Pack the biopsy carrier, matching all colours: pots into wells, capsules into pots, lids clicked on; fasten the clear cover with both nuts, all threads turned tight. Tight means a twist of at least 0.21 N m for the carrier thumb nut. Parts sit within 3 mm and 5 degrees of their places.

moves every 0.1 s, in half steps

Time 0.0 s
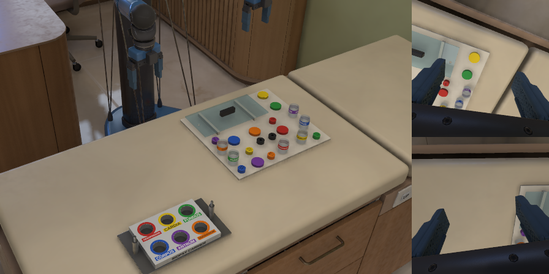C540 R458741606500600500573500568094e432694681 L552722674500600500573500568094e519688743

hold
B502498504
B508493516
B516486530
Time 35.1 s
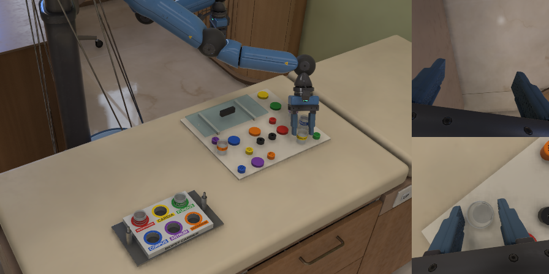C540 R592779591504587450400500492048e511718635 L522784751500600500470500595094e445750752

hold
hold
hold
hold
R490482492
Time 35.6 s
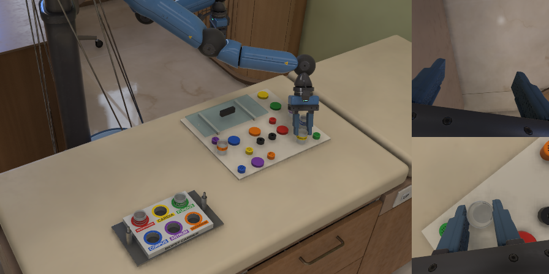C540 R591779591504587450400500492035e511718635 L522784751500600500470500595094e445750752

R476466482
R452468462
R425478443
R411488431500502500500
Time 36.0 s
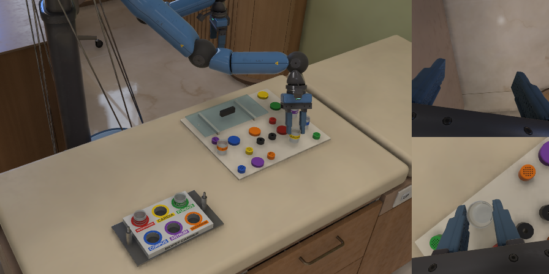C540 R581773583504587450400500492035e502730632 L522784751500600500470500595094e445750752

R405492427
R405492425500502502500
R405492427500504502500
R405492429
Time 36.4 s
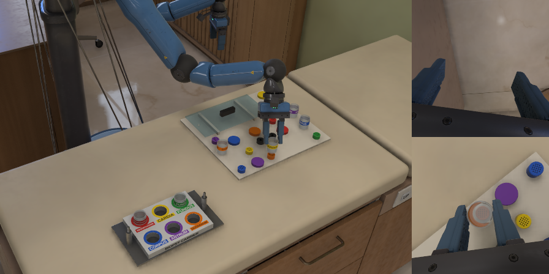C540 R560771567503587451400500494035e488741627 L522784751500600500470500595094e445750752

R405490427498502500500
R407490427498502500500
R407492427500504500500
R407492427
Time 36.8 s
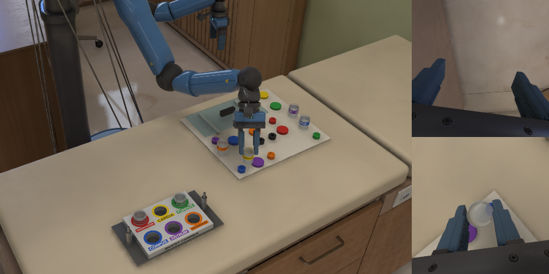C540 R539769550503587450400500495035e476746622 L521784751500600500470500595094e445750752

R407492429
R405490427498502502500
R405490427
R407490429500504500500
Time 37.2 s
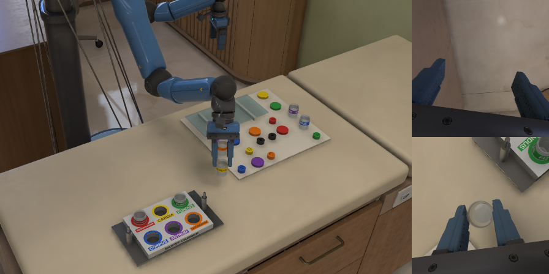C540 R518767534502587450400500496035e467748617 L522784751500600500470500595094e445750752

R407492429
R407492427
R405490427498502500500
R405490429
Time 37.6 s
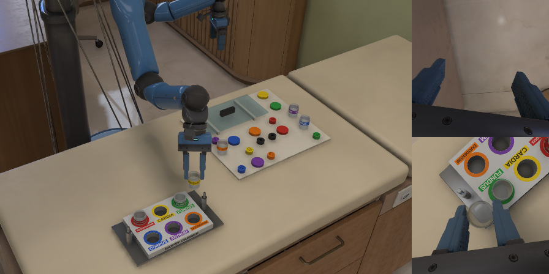C540 R497766518501587450400500498035e459748610 L522784751500600500470500595094e445750752

R409492431500502500500
R419500437
R431512447500502502500
R456524466
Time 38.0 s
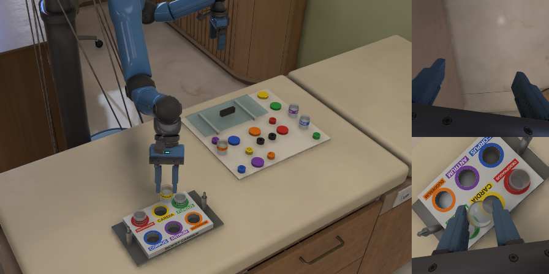C540 R479766504500587450400500500035e453745602 L521784751500600500470500595094e445750752

R480528484
R494522496
R500512500
R500504502
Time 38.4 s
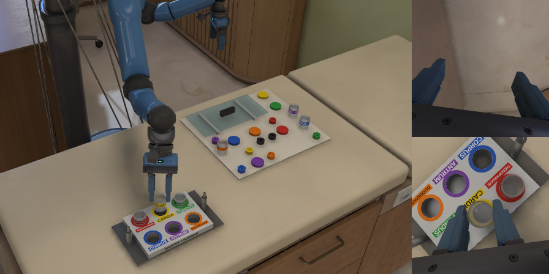C540 R476771501500587450400500500035e452746602 L522784751500600500470500595094e445750752

hold
R500500500
hold
R500500500
R500508500
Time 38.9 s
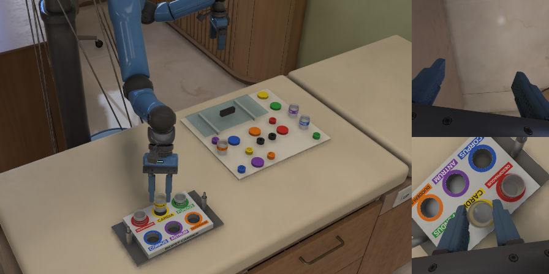C540 R476771501500587450400500500035e452746603 L522784751500600500470500595094e445750752

R500518500
R500526500
R500530500
R500524500
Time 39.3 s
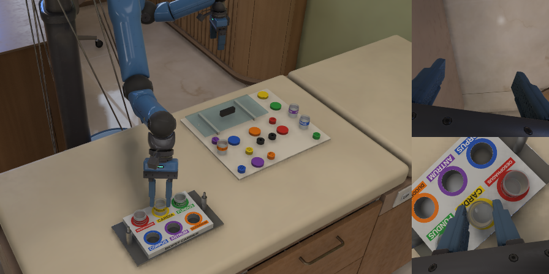C540 R476777501500587450400500500035e451746604 L522784751500600500470500595094e445750752

R500516500500502500513
hold
hold
hold
hold
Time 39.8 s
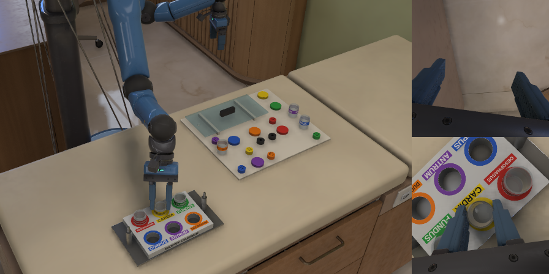C540 R476779501499587450400500501035e451747604 L522784751500600500470500595094e445750752

hold
hold
hold
hold
hold
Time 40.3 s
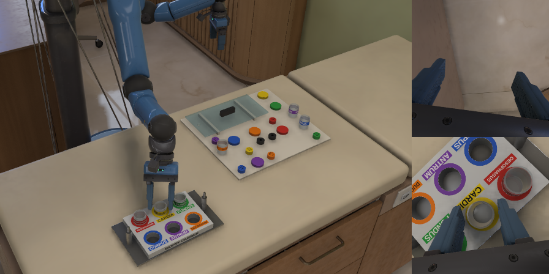C540 R476779501499587450400500501048e451747604 L522784751500600500470500595094e445750752

R504478508
R510456518
R531458548
R551472579500502500500
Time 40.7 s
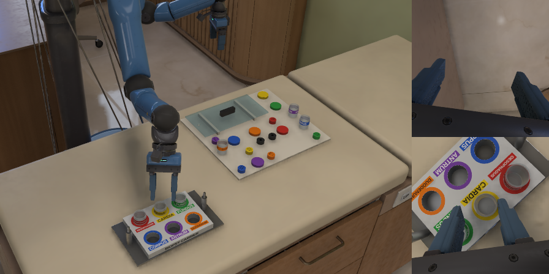C540 R480772507499587450400500501048e453748606 L521784751500600500470500595094e445750752

R561486597500504500500
R565494605500504500500
R567498607500504500500
R569500607500504500500
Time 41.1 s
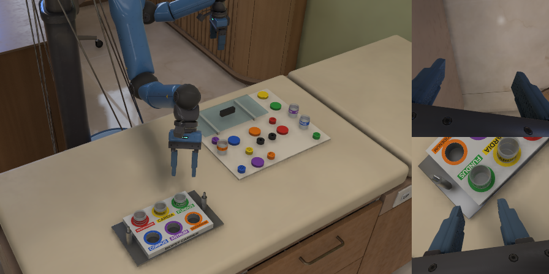C540 R494770529498586450400500503048e455753620 L522784751500600500470500595094e445750752

R569500607502504500500
R567498607502504500500
R567498607500504500500
R567500605500504500500
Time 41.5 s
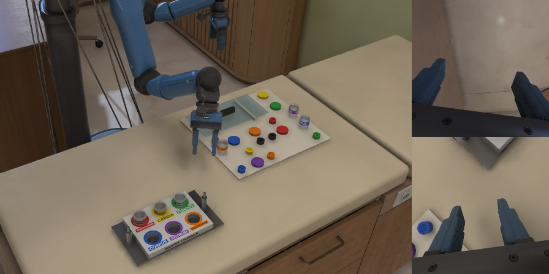C540 R509769553496586450400500506048e458755630 L522784751500600500470500595094e445750752

R561500595502504498500
R553502583
R539508562502502500500
R524512540
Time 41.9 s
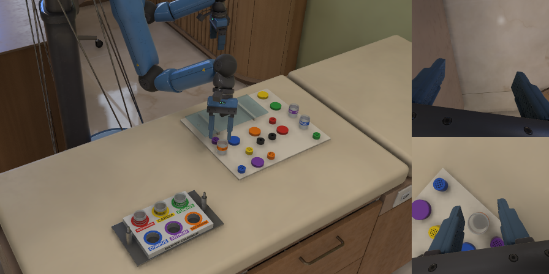C540 R520770571496587450400500509048e461756635 L522784751500600500470500595094e445750752

R514512520
R504510506500500500500
hold
R500500500
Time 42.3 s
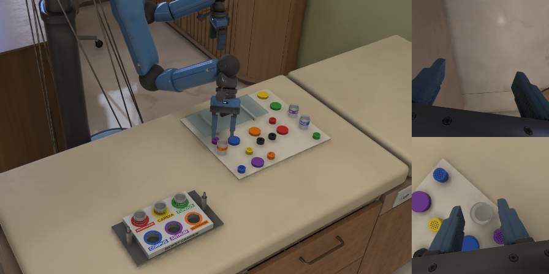C540 R522772574495587450400500509048e461756636 L521784751500600500470500595094e445750752

hold
hold
R502524500
R502544500
R500536500
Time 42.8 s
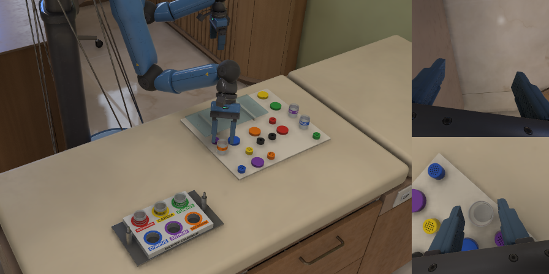C540 R522777574495587450400500509048e459756637 L522784751500600500470500595094e445750752

R500518500
R500508500
hold
hold
R500498500500500500485
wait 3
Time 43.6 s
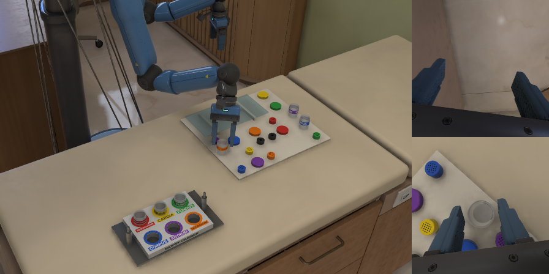C540 R523779574495587450400500509048e459756638 L522784751500600500470500595094e445750752

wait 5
R500500500500500500497
R500500500500500500497
R500500500500500500497
hold
R498498498
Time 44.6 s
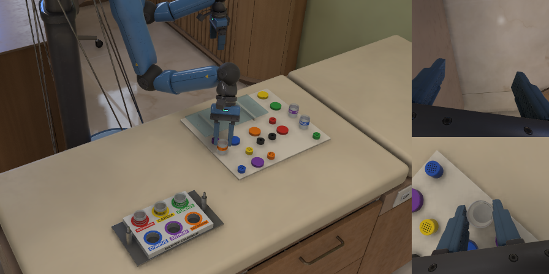C540 R523779574495587450400500509035e459756638 L521784751500600500470500595094e445750752

R494486484
R490472466
R483466438
R475466412
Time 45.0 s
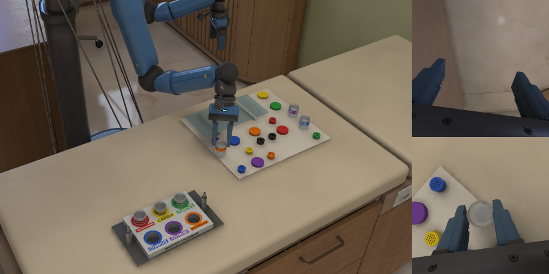C540 R520774566495587450400500509035e461755634 L522784751500600500470500595094e445750752

R469468398
R469468392
R469466390
R469464390
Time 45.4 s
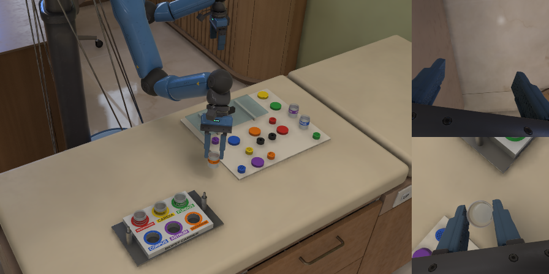C540 R514767542495587451400500509035e465751622 L522784751500600500470500595094e445750752

R469466392
R469466392
R469466392
R469468392
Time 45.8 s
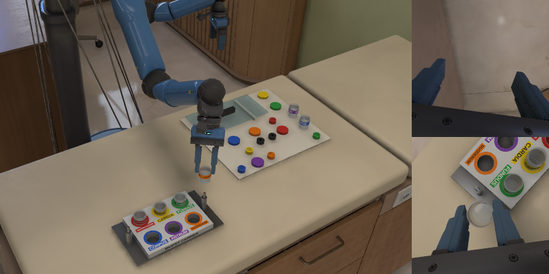C540 R507760518495587451400500509035e467743606 L522784751500600500470500595094e445750752

R469478392
R471492398
R479530428
R490562464
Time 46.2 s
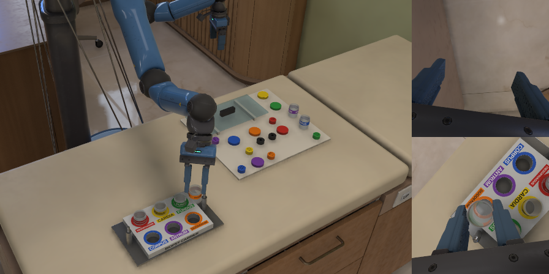C540 R500760497495587451400500509035e467733593 L521784751500600500470500595094e445750752

R498562488
R502546500
R502528504
R502514502
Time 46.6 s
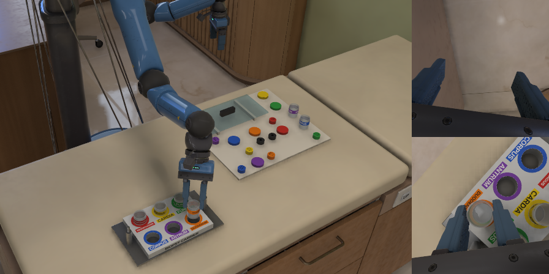C540 R500770495495587450400500509035e466735594 L522784751500600500470500595094e445750752

hold
hold
hold
R500510502
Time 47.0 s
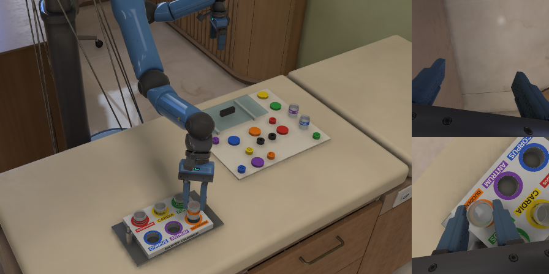C540 R500771495495587450400500509035e466735594 L522784751500600500470500595094e445750752

R500520504
R500526502
R500530500
R500524500
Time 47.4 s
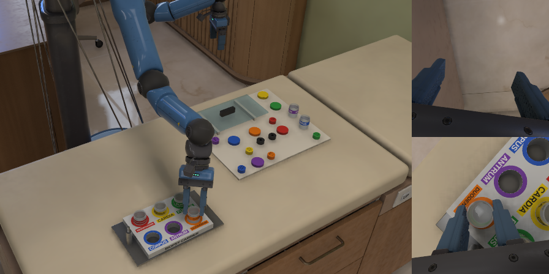C540 R500778495495587450400500509035e465736595 L522784751500600500470500595094e445750752

R500514500500500500513
R500506500
hold
hold
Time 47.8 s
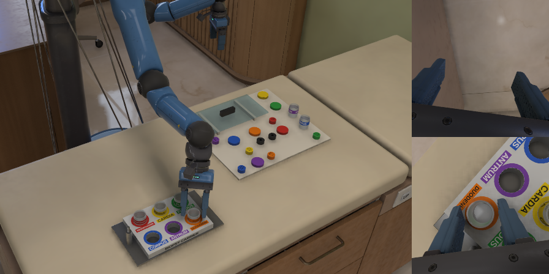C540 R500779495495587450400500509048e465736595 L522784751500600500470500595094e445750752

hold
R500500500
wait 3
R500476502
R506452508
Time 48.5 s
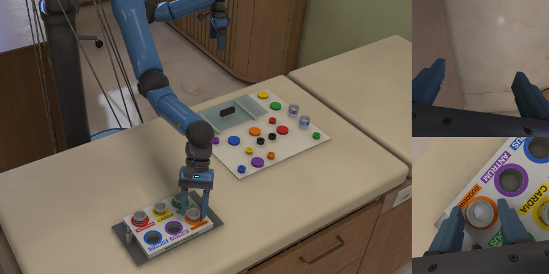C540 R500777496495587450400500509048e465736595 L522784751500600500470500595094e445750752

R522444534
R541450564
R555472585
R563494595
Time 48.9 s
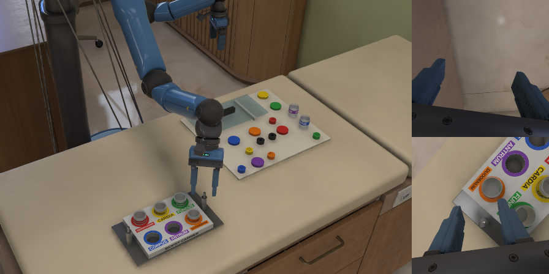C540 R508767508496586450400500509048e468739601 L521784751500600500470500595094e445750752

R567502599
R567502601
R567502601
R567502601
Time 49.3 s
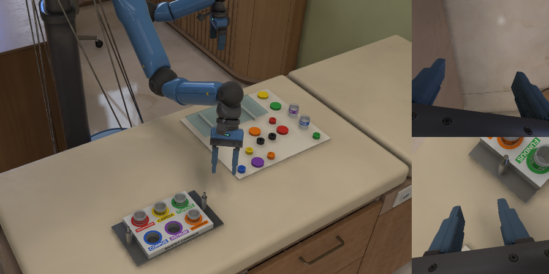C540 R523767531495586450400500509048e473744613 L522784751500600500470500595094e445750752

R567502599
R565502601
R565502601
R567502599
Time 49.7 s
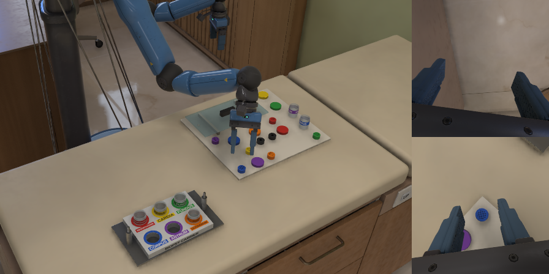C540 R538768553495586450400500509048e478745623 L522784751500600500470500595094e445750752

R567500599
R567500599
R567502599
R565502599
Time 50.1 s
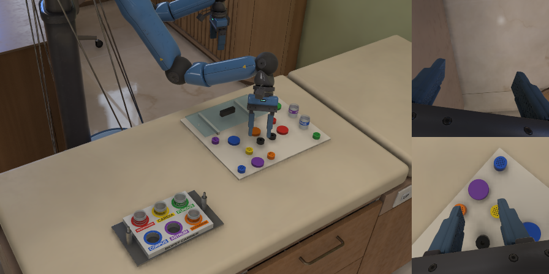C540 R553768576495586450400500509048e485743631 L522784751500600500470500595094e445750752

R565500601
R565500601
R567500599
R567500599
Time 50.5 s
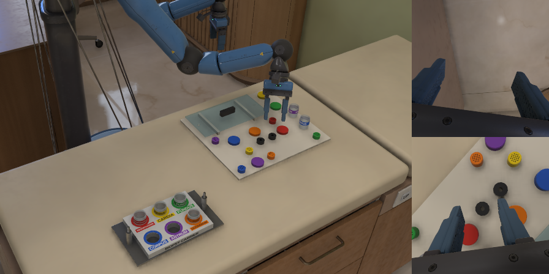C540 R568768598495586450400500509048e495738640 L522784751500600500470500595094e445750752

R567500599
R565502597
R559502589
R551504577
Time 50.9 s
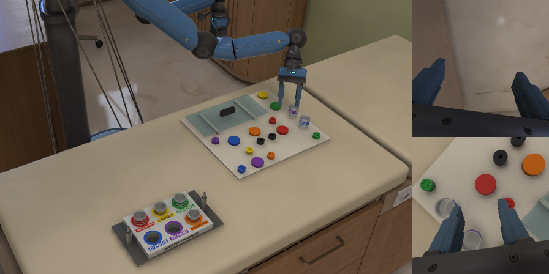C540 R583769620495586450400499509048e506727649 L522784751500600500470500595094e445750752

R537508556
R522510536
R510510518
R504508506
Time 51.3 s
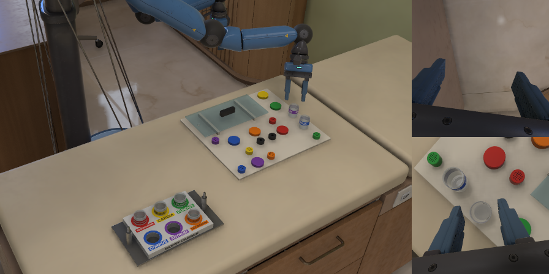C540 R589771629495586450400500509048e512719654 L522784751500600500470500595094e445750752

R500506500
hold
hold
hold
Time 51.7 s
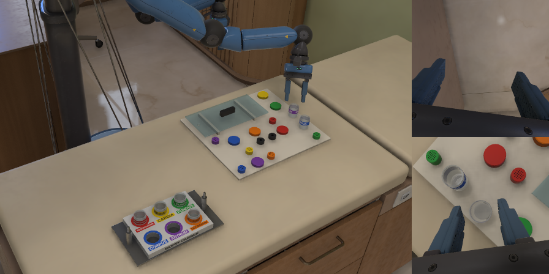C540 R589772629495587450400500509048e512719654 L522784751500600500470500595094e445750752

R502506496
R502514492
R502524494
R500532498
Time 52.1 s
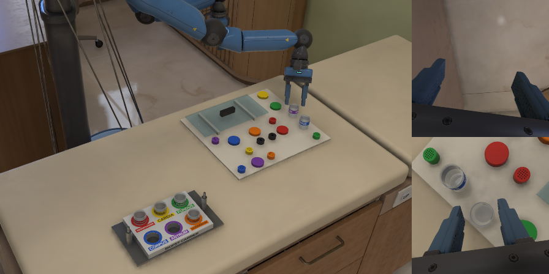C540 R589776628495587450400500509048e512718653 L522784751500600500470500595094e445750752

R500526500
R500516502
R500506502
hold
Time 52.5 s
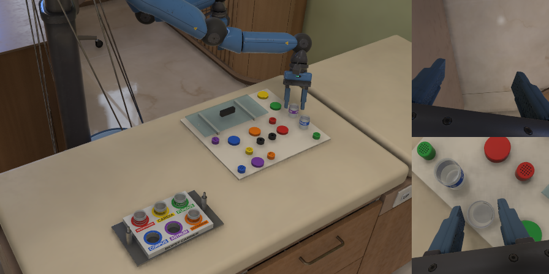C540 R589779628495587450400500509048e513718653 L522784751500600500470500595094e445750752

hold
R500500500500500500484
hold
hold
hold
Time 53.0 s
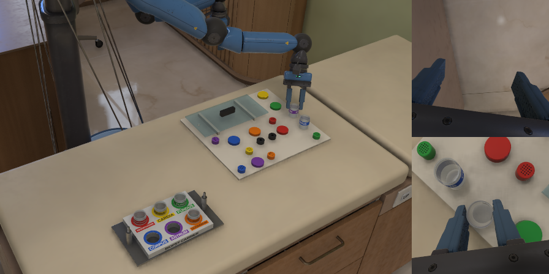C540 R589780628495587450400500509035e513718653 L522784751500600500470500595094e445750752

hold
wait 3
R492480490
R482460476
R461464448
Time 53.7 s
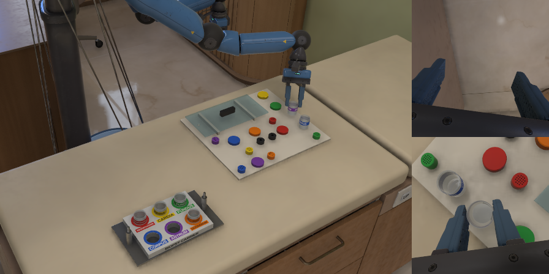C540 R587774624496587450400500509035e510722652 L522784751500600500470500595094e445750752

R443474421
R431482403
R427486397
R425488399
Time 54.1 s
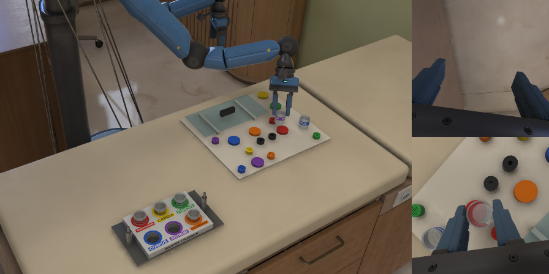C540 R571770603496587451400500509035e498736643 L522784751500600500470500595094e445750752

R425486399
R425486399
R427486399
R427488399
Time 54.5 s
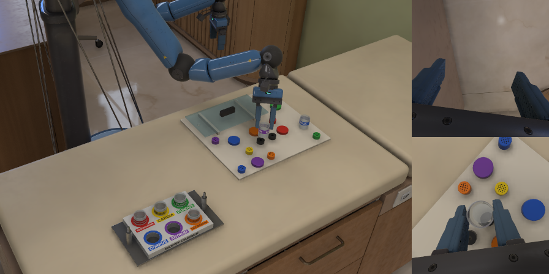C540 R555767580496587451400500509035e487743634 L522784751500600500470500595094e445750752

R427488399
R427486399
R425486399
R425486399
